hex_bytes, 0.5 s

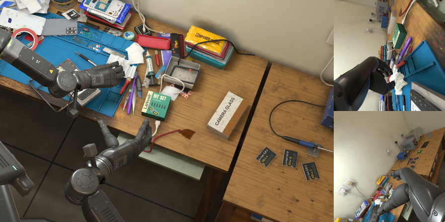R -49 1312 619, -7 33 94, 100 8 4, 96, tips 15 -12 123, 21 106 124, 4 106 125, -13 107 122, -28 104 102. L -109 1627 949, 19 71 68, -98 19 8, 20, tips 15 -30 124, 21 -63 125, 4 -66 125, -12 -67 122, -28 -69 109. Camera 1685, 4 89 45, 100 -5 0

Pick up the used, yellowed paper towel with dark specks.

80080080080080080000080080080080080080080080080080080080080080080084B80D8BA800800800C067F288A82D8007AD81E8007D180F800800800800800800
